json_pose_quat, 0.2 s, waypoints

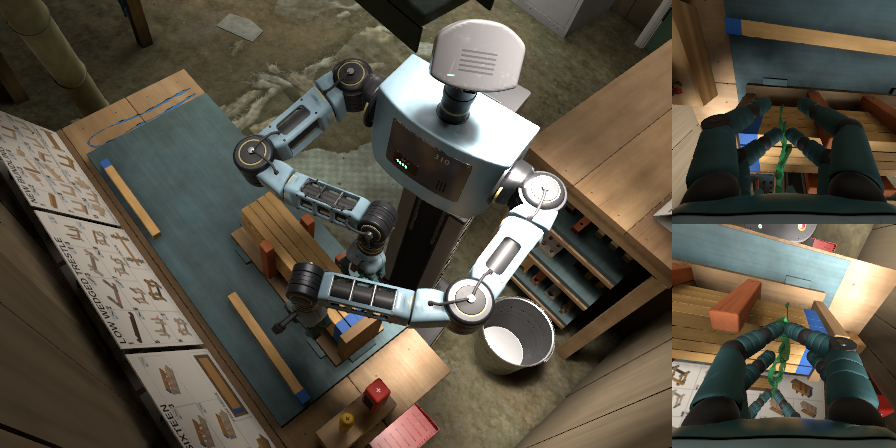R 334 8 219, 14 0 -99, 1 100 0, 0, tips 19 -7 131, 19 8 128, -19 35 131, -19 -18 131. L 488 -19 207, -5 0 -100, -15 -99 0, 26, tips 19 21 131, 19 -21 131, -19 -8 128, -19 9 128. Base. Camera 829 253 1414, -42 -27 -87, -62 78 5
{"right": {"position": [0.334, 0.008, 0.219], "rotation": [0.072, 0.004, 0.997, 0.002], "gripper": 0.000, "thumb": [0.019, -0.007, 0.131], "index": [0.019, 0.008, 0.128], "middle": [-0.019, 0.035, 0.131], "ring": [-0.019, -0.018, 0.131]}, "left": {"position": [0.488, -0.019, 0.207], "rotation": [0.000, 0.997, -0.076, -0.023], "gripper": 0.026, "thumb": [0.019, 0.021, 0.131], "index": [0.019, -0.021, 0.131], "middle": [-0.019, -0.008, 0.128], "ring": [-0.019, 0.009, 0.128]}, "base": [0.000, 0.000, 0.000]}

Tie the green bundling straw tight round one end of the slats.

{"right": {"position": [0.331, 0.008, 0.217], "rotation": [0.055, 0.022, 0.998, -0.002], "thumb": [0.020, 0.011, 0.120], "index": [0.019, 0.000, 0.125], "middle": [-0.019, 0.034, 0.131]}, "left": {"position": [0.489, -0.021, 0.206], "rotation": [0.001, 0.997, -0.076, -0.017], "thumb": [0.019, 0.021, 0.132], "middle": [-0.019, 0.004, 0.121], "ring": [-0.019, -0.004, 0.121]}}
